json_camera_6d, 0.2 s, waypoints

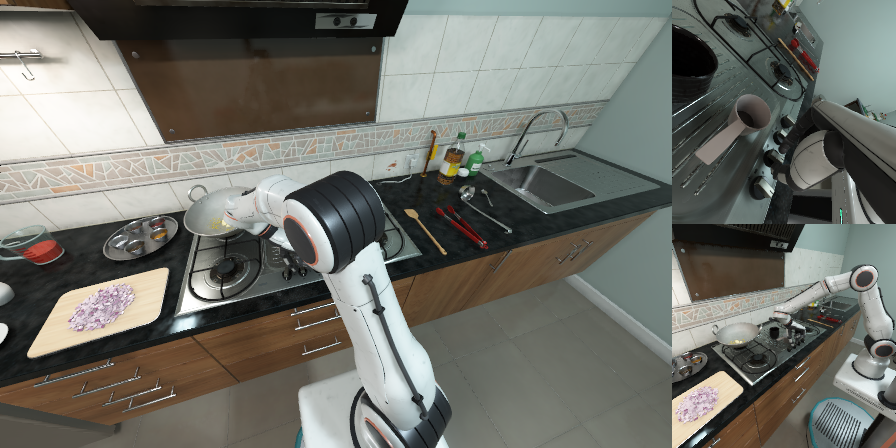R -119 148 785, 4 85 53, 96 -18 22, 8, tips 22 44 176, 22 86 177, 9 62 105, -14 57 93, -30 56 84. Base. Head -16 42. Camera 679, 0 -74 -67
{"arm": {"position": [-0.119, 0.148, 0.785], "rotation": [-0.285, -0.503, 0.816, 0.958, -0.181, 0.223], "gripper": 0.008, "thumb": [0.022, 0.044, 0.176], "index": [0.022, 0.086, 0.177], "middle": [0.009, 0.062, 0.105], "ring": [-0.014, 0.057, 0.093], "little": [-0.030, 0.056, 0.084]}, "base": [0.000, 0.000, 0.000], "head": [-0.283, 0.731]}

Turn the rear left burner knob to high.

{"arm": {"position": [-0.119, 0.149, 0.786], "rotation": [-0.285, -0.504, 0.815, 0.958, -0.180, 0.224], "gripper": 0.010, "thumb": [0.022, 0.044, 0.176], "index": [0.021, 0.090, 0.178], "middle": [0.009, 0.062, 0.106], "ring": [-0.014, 0.057, 0.094], "little": [-0.030, 0.056, 0.085]}, "base": [0.000, 0.000, 0.000], "head": [-0.283, 0.731]}
